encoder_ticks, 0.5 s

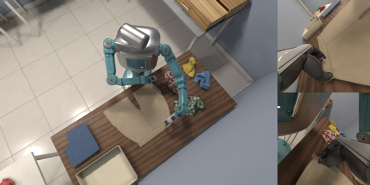R joints 75 -4 -87 98 81 -64 -26, 268 167 70, 0 0 -100, -54 84 0, 0, tips 13 34 125, 21 48 125, 3 50 126. L joints 57 39 -24 64 69 -71 -41, 630 356 57, 2 -1 -100, -77 64 -2, 53, tips 14 -12 124, 22 -81 126, 4 -80 126. Torso joints 246. Base. Camera 824 92 1487, -29 -3 -96, -11 99 0
2907,2002,1058,3159,2970,1324,1757,0,13,34,125,21,48,125,3,50,126,2695,2488,1770,2771,2833,1235,1583,53,14,-12,124,22,-81,126,4,-80,126,246,0,0,2048

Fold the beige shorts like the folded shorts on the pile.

2907,2002,1058,3160,2970,1324,1757,0,20,75,104,18,24,111,6,36,118,2692,2480,1767,2750,2832,1245,1569,53,15,-13,124,21,-80,125,4,-80,126,246,0,0,2048
